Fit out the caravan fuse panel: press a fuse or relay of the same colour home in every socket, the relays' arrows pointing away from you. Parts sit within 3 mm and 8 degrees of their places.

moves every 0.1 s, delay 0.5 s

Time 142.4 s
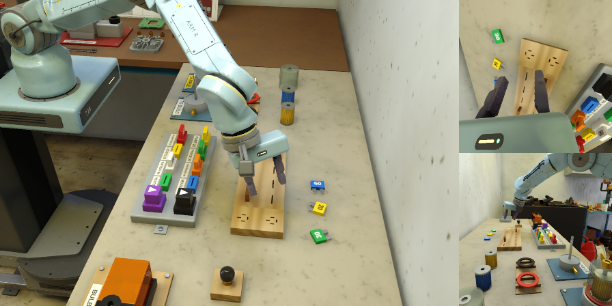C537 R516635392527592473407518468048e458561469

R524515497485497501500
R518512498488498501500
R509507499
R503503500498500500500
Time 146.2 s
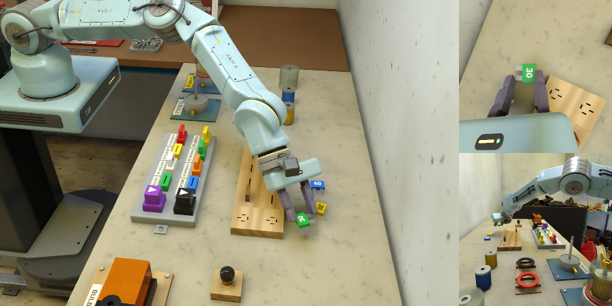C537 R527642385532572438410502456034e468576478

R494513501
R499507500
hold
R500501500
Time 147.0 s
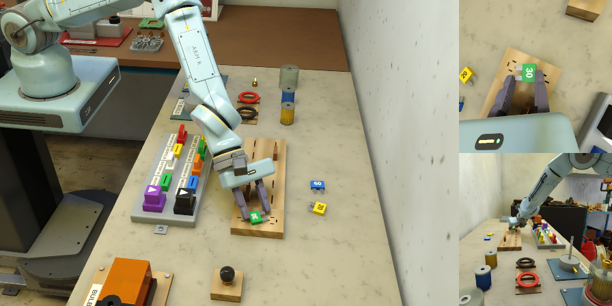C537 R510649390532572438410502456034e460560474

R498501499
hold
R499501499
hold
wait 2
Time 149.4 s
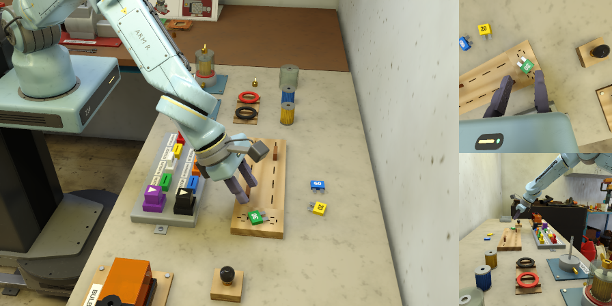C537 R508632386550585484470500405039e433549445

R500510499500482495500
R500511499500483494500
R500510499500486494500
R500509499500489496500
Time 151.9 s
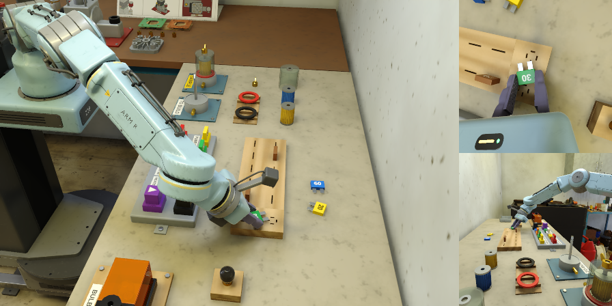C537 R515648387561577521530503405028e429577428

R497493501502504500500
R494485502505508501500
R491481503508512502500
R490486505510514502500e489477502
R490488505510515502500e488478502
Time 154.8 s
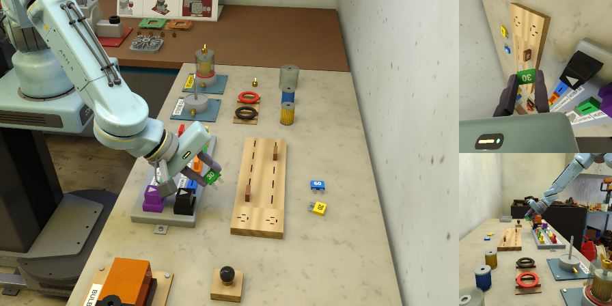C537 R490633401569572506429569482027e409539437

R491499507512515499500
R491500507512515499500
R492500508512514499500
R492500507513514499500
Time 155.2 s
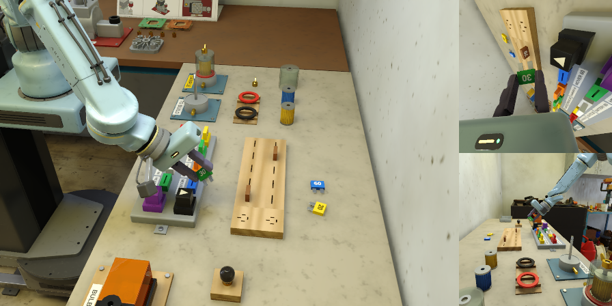C537 R486633404571571504429570511027e406537437

R493499507513514498500e488497499
R493499507512514498500e487498498
R492500506512514498500
R492500507513514498500
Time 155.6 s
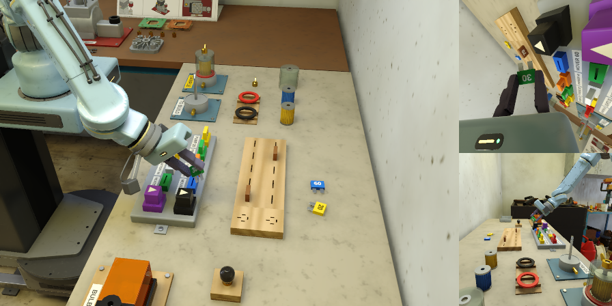C537 R482633407572570501434567535027e403535437

R493500507513514498500
R493501506513514498500
R493502506513513498500
R492503506513513498500
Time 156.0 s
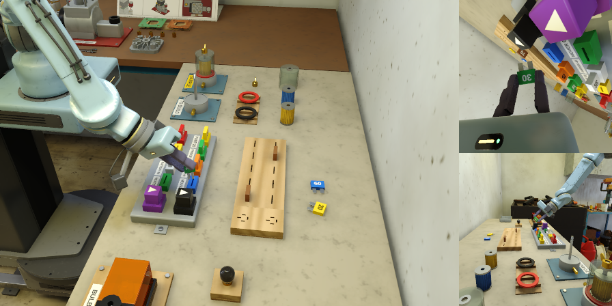C537 R479632410573568499448558563027e397534437

R493504507513514498500
R494504506512514497500
R493504506512513497500
R492505505513513497500
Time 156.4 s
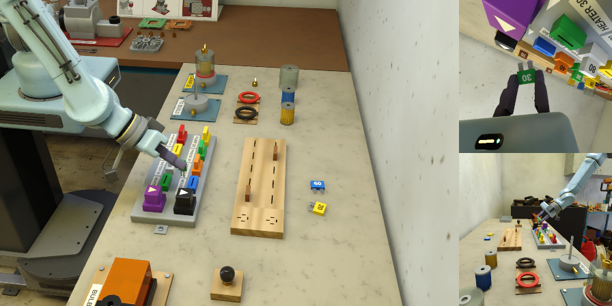C537 R476633413574567496464544582027e394533436

R493505506513513497500
R494505505513513497500
R494504504512512497500
R494504503510510498500
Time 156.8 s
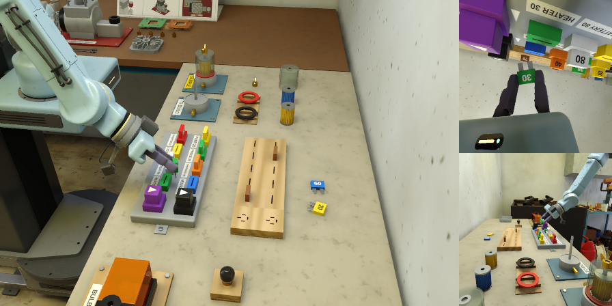C537 R472634415575565493484528595027e392533436

R496503503507507499500
hold
R500500501501501499500
hold
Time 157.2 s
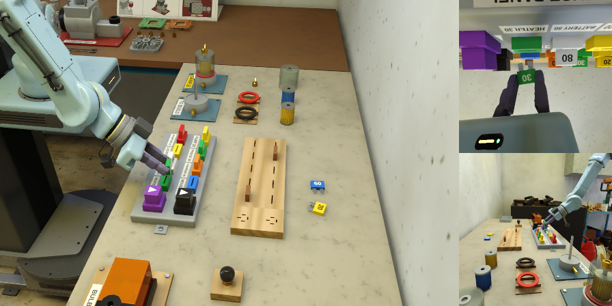C537 R469636417577564491504508600027e389534434

R500500500
hold
hold
hold
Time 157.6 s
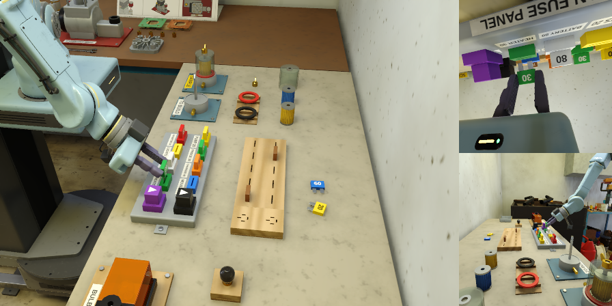C537 R468637418577563490513500599027e389534434

R500502500
R500505500
R501508500
R501509501
R500506501
hold
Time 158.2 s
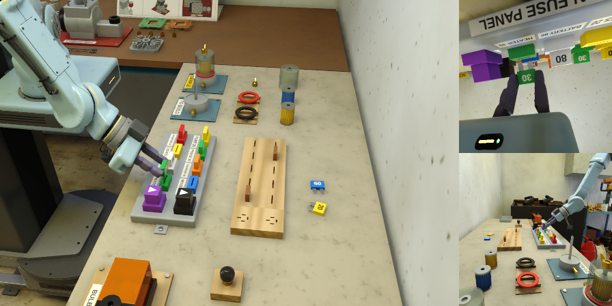C537 R468637418577563490513499599027e389535434

R500504500
hold
R500505500
R501509500
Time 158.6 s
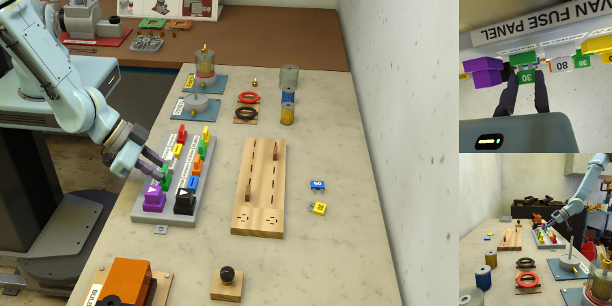C537 R468640418577563490513500599027e390536433

R502514500
R502516500
R503518500
R503518500
R503514500
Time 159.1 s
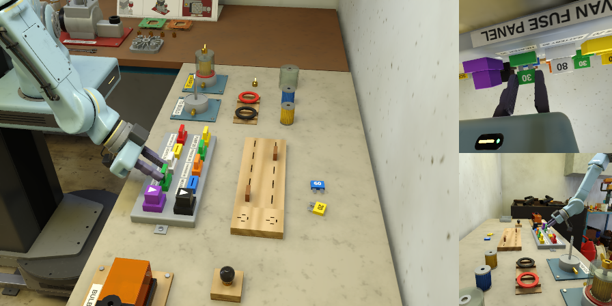C537 R468640418578562490513500599027e390537432

R502506500
R501500501
R500498501
hold
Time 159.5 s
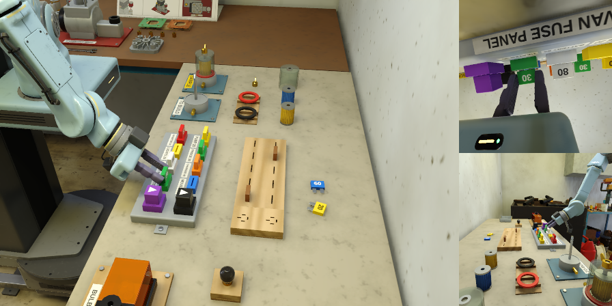C537 R468642418578561489513502599028e392538431

hold
R500498502501499500511
R500498503
hold
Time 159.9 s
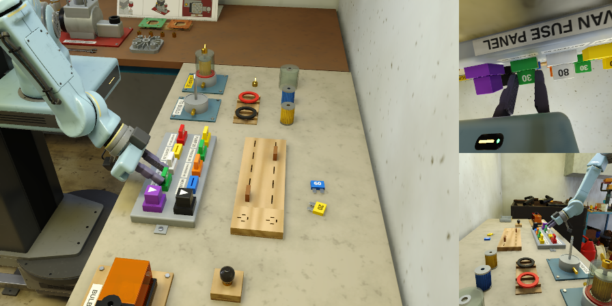C537 R468642418577563490513500599028e391537432

hold
hold
hold
hold
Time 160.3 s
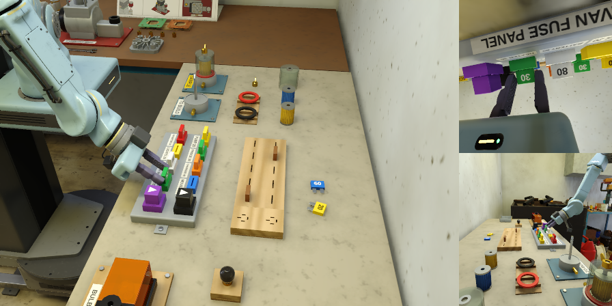C537 R468641419577563491513499599039e391537432

R505489500500501500500
R512479500500501501500
R527481497501502503500
R541492492502504505500
R549498491503505506500
R549498491502505507500
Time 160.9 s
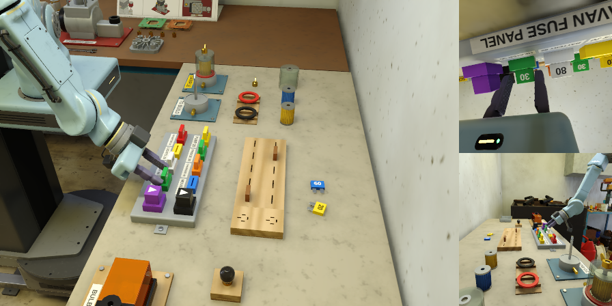C537 R468641419577563491513499599039e390536433

R548499490502505506500
R549500490502506506500
R549500490502506506500
R550500491501506506500
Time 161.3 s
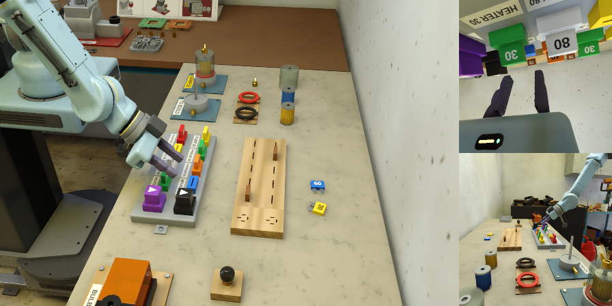C537 R482635417573568489517498599039e400535437

R548502490501505506500
R549503490501505506500
R547508490501506506500
R548512491501506506500
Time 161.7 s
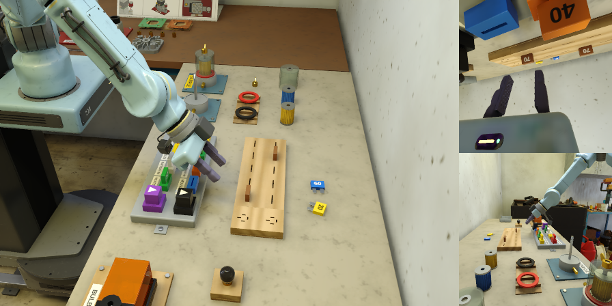C537 R503635413565575486525496597039e416541438

R542516492501505505500
R537518492500505504500
R532518493500504503500
R526517495500503503500
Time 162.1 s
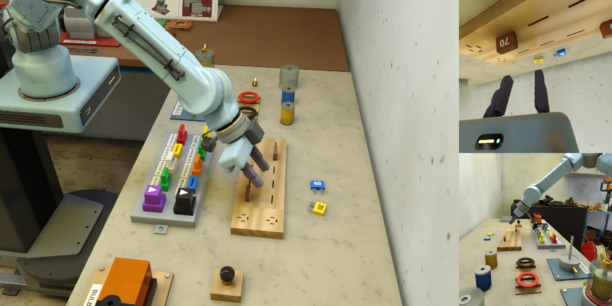C537 R525636409556581483533497594039e432554441

R516512496
hold
R501500499
hold
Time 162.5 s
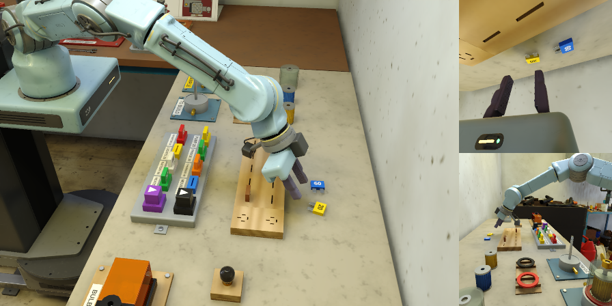C537 R543643406549585480540499592039e448573446

hold
hold
R500501500
R503506499500501500500
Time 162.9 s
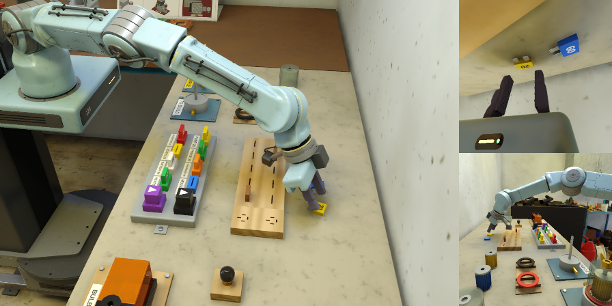C537 R548647405546586479542499591039e453581448

R505512498
R506515499
R504513498
R502507499
hold
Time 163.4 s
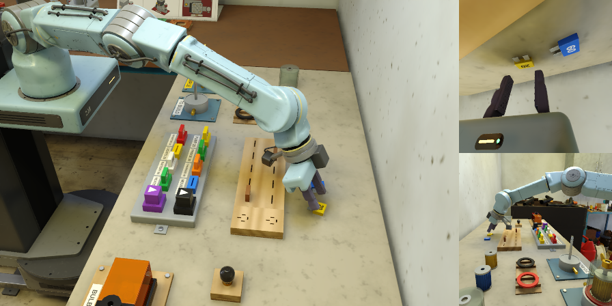C537 R548647405546586479542499591039e453583449

hold
R501500500500500500461
hold
hold
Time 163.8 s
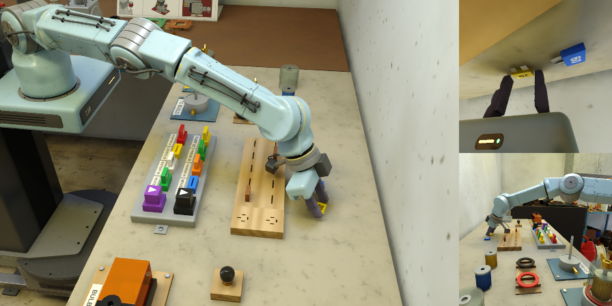C537 R550653404546586479543499590039e455590450

hold
hold
hold
hold
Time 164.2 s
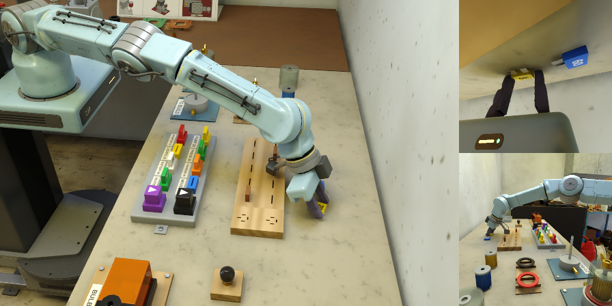C537 R551653404546586479543499590029e456590450

hold
R496488509500503501500
R492477518501506501500
R487472527501508501500
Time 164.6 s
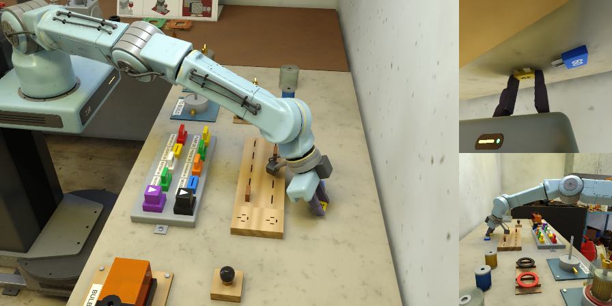C537 R551653404546586479543499590028e456590450

R484479533501510501500e493444516
R481483540500512501500e496446525
R478488545501514502500e500451536
R477494550501515502500
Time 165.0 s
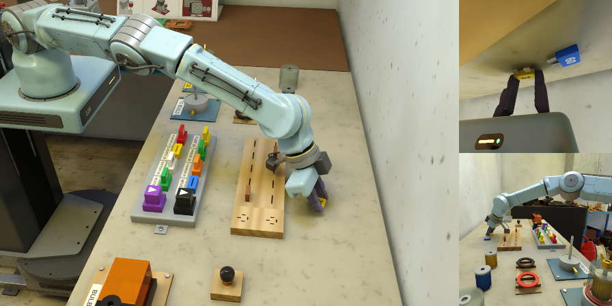C537 R549648408545586477547499588027e454580451

R477498549500515501500
R476501549500515501500
R476502549499515501500
R477506550499515500500
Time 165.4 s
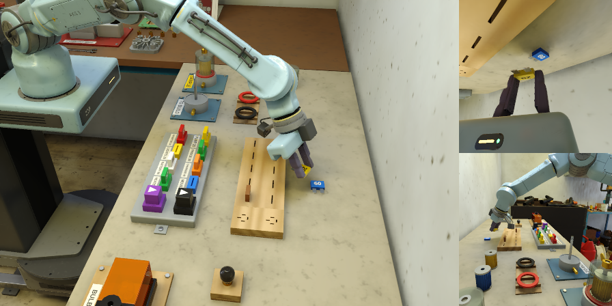C537 R540641425539587471562499579027e452557462

R478512549499515499500
R480519544499514499500
R483524538499511500500
R488524527499508500500
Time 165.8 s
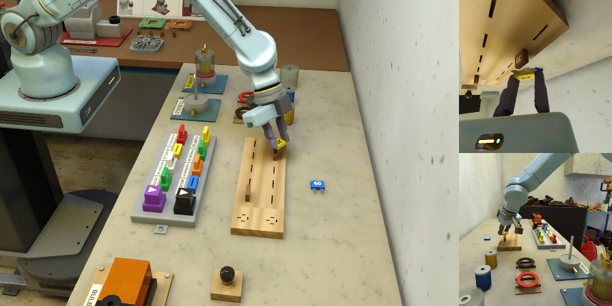C537 R529641446531588463578500563027e455543485

R493521515499505500500
R497514506
hold
hold
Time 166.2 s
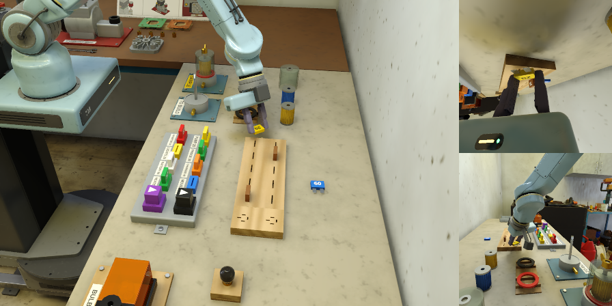C537 R520648465523587457589499546027e458542508

hold
R501502501500500500511
R502502501
hold
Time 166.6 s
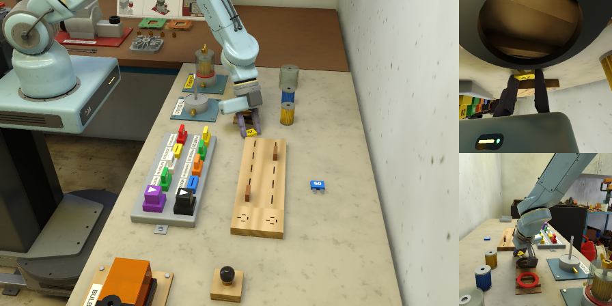C537 R518654469521586455591500542027e461546515

hold
hold
hold
R503490501505499502500
R504477501509499504500
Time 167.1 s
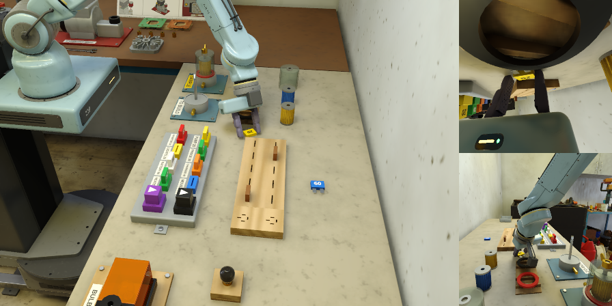C537 R518654469521586454591500542039e461546515

R503470497513500505500
R502474498515500507500e481484446
R501480496517500508500
R500487497518500507500
R501493498518500507500
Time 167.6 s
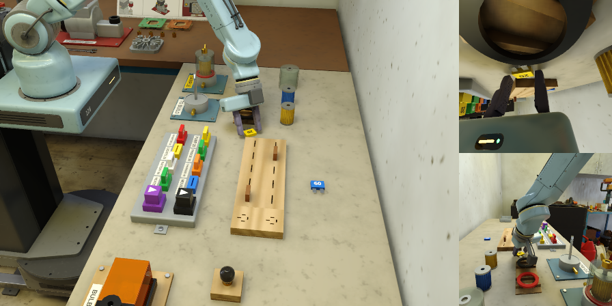C537 R518649469519590460591500542039e458542507

R501495497518500508500
R501497497518499508500
R501500498518499507500
R501501498517500507500
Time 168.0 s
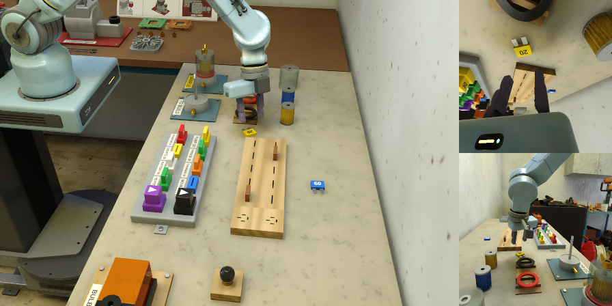C537 R519640468508598482591500542039e452538486

R501502498517500507500
R501504498517500507500
R501506498517500507500
R501508498517500508500
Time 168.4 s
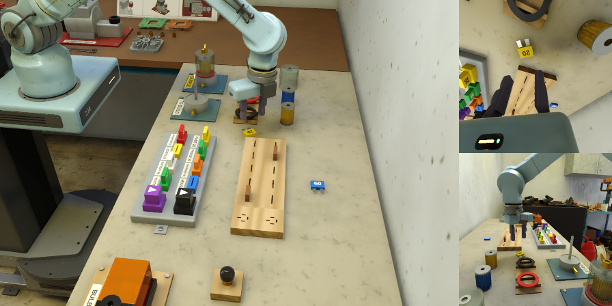C537 R519639467496600508590500543039e452546473

R500509498516500508500
R500510498513500506500
R500508499510500504500
R500505499506501503500
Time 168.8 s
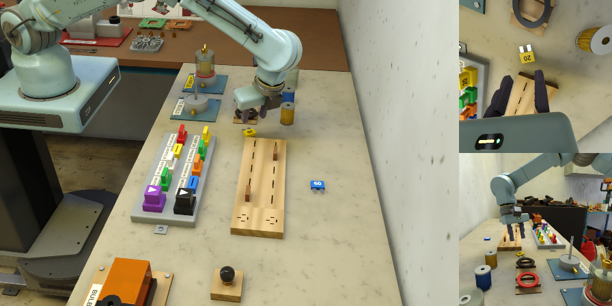C537 R520640466485594532590500543039e455558465

hold
R500500500500500500500
hold
hold
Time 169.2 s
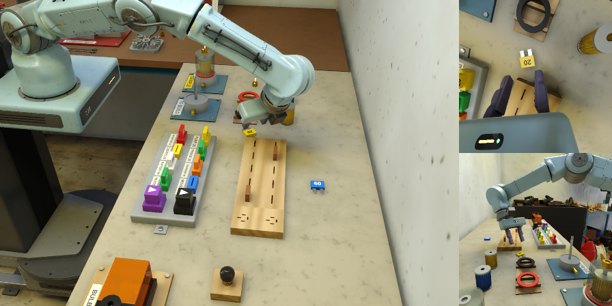C537 R520644465476583550590500543039e458572461

R497511507
R494521513
R494523514
R496517509
R498510505
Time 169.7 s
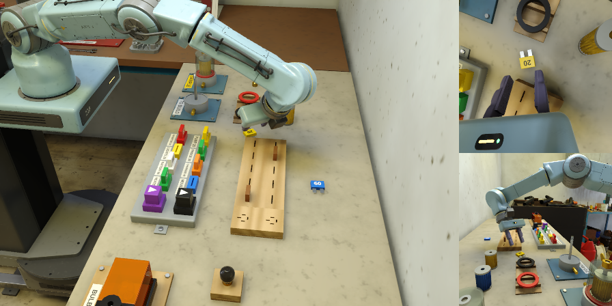C537 R520644465476582551591500542039e459574460

hold
hold
R500502501500499500461
hold
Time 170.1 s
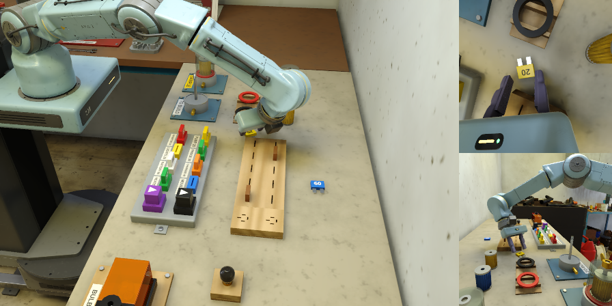C537 R518652470476582551591500542039e459574460

hold
hold
hold
hold
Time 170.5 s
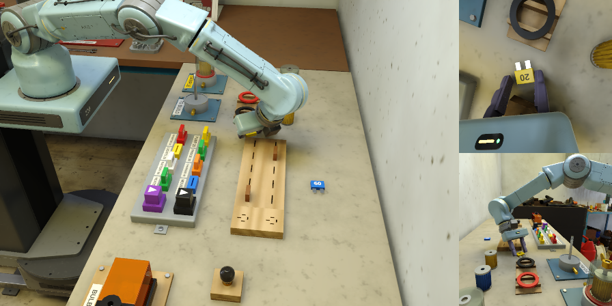C537 R518653470476582551591500542038e459574460

hold
hold
R496489499499499497500
R492475497498497492500
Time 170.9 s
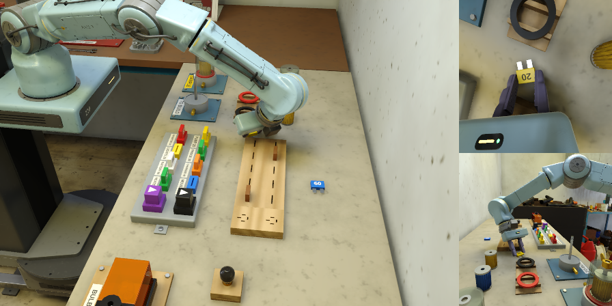C537 R518653470476582551590500543028e459574460

R487465493496496488500e473453490
R485464491495494485500
R484468491494493484500
R484474492494493484500
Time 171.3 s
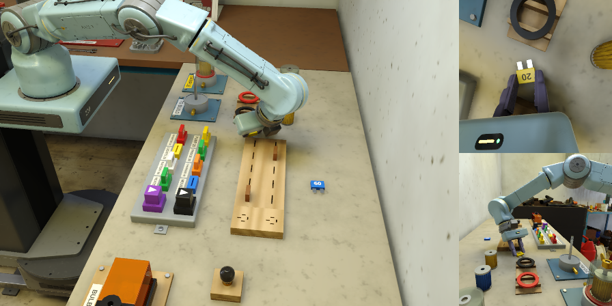C537 R517652470477583551590499543027e458572460

R484481491493494484500
R484486490493494484500
R484490492493493485500
R483493491492493485500
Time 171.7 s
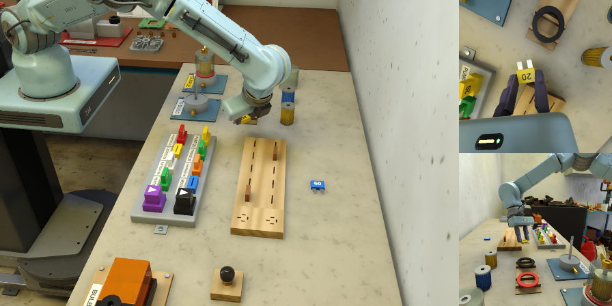C537 R512638467489589545585485550027e449556457

R483495491491493485500
R483497491491493486500
R484499491491493486500
R484499491490493486500
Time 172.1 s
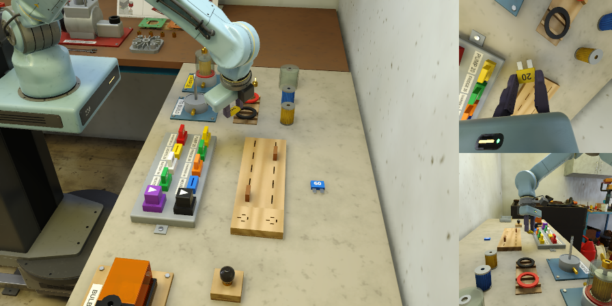C537 R504630463510593534573470562027e432537454

R483500491490494486500
R483500492490494486500
R483500491489493486500
R483500491489494487500
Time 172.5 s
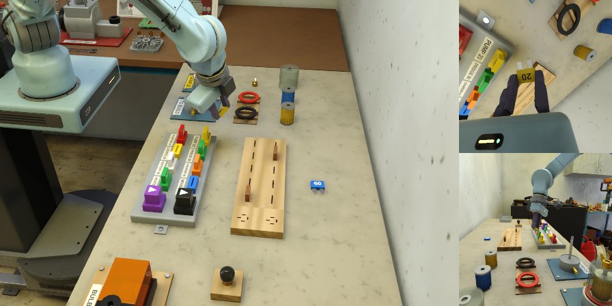C537 R498629460526593525560464571027e423531453

R484502492489494487500
R484503491488494487500
R484504491487494487500
R484506491487495488500
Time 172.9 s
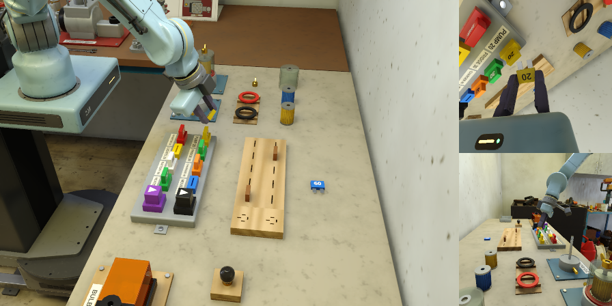C537 R489629455546588514542465584027e409525451

R483507491487495488500
R484508491487495488500
R484510490487496488500
R485510491487496489500e501513487
